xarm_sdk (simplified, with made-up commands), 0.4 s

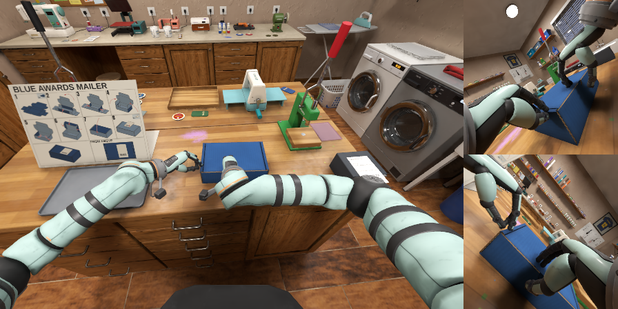R 475 12 71, 34 1 -94, 94 4 34, 36, tips 12 15 104, 18 63 106, 4 62 105. L 498 121 69, 26 -54 -80, -70 46 -55, 0, tips 13 -39 103, 19 -52 107, 3 -43 105. Base. Head 0 42. Camera 112 1 540, 69 0 -73, 0 -100 0
right.set_servo_cartesian([474.7, 12.4, 71.1, 160.0, 0.0, 92.4])
right.set_gripper_position(376)
right.move_thumb(12.2, 14.7, 104.4)
right.move_index(17.8, 63.5, 105.5)
right.move_middle(3.7, 62.4, 104.9)
left.set_servo_cartesian([498.1, 120.5, 69.3, -145.6, -15.2, -133.4])
left.set_gripper_position(0)
left.move_thumb(13.3, -38.8, 102.5)
left.move_index(19.0, -52.1, 107.2)
left.move_middle(3.1, -42.8, 104.8)
base.move(0.0, 0.0, 0.0)
head.move(0.1, 42.2)

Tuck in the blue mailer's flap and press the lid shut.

right.set_servo_cartesian([475.7, 12.4, 79.6, 160.1, 0.0, 92.3])
right.set_gripper_position(314)
right.move_thumb(13.2, 19.7, 104.5)
right.move_index(17.8, 57.5, 105.5)
right.move_middle(3.7, 57.8, 105.5)
left.set_servo_cartesian([500.8, 118.5, 68.4, -147.0, -15.0, -133.0])
left.move_thumb(13.3, -37.8, 102.5)
left.move_index(17.0, -42.1, 104.2)
left.move_middle(3.1, -43.8, 104.8)
head.move(0.1, 42.4)
